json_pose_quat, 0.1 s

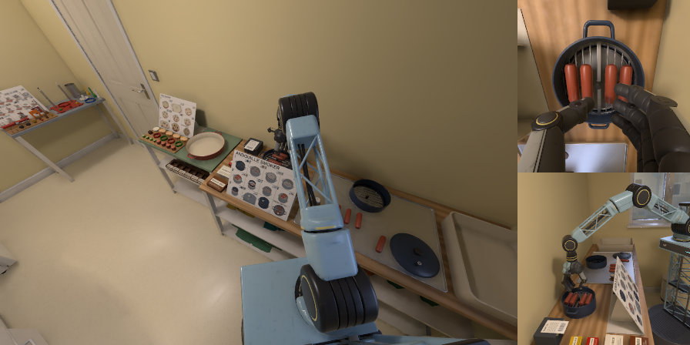R 903 -75 147, -1 0 -100, 77 -64 -1, 30, tips 0 -28 176, 30 26 178, 0 26 178, -30 26 178. Base. Camera 18 193 933, 66 -9 -74, -13 -99 0
{"arm": {"position": [0.903, -0.075, 0.147], "rotation": [0.001, -0.906, -0.423, 0.004], "gripper": 0.030, "thumb": [0.000, -0.028, 0.176], "index": [0.030, 0.026, 0.178], "middle": [0.000, 0.026, 0.178], "ring": [-0.030, 0.026, 0.178]}, "base": [0.000, 0.000, 0.000]}

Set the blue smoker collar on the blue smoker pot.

{"arm": {"position": [0.886, -0.099, 0.145], "gripper": 0.046, "thumb": [0.000, -0.037, 0.176], "index": [0.030, 0.035, 0.178], "middle": [0.000, 0.035, 0.178], "ring": [-0.030, 0.035, 0.178]}}
